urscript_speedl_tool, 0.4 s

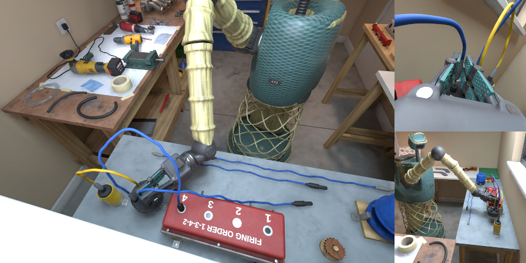R -193 525 184, -76 1 -65, -65 -1 76, 13. Base. Camera 1536, -6 79 61, 100 8 0

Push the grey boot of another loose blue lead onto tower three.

speedl(in_tool([-0.035, 0.008, -0.003, 0.00, 0.01, 0.03]), a=5)
rq_move(255)
set_base([0.000, 0.000, 0.000])
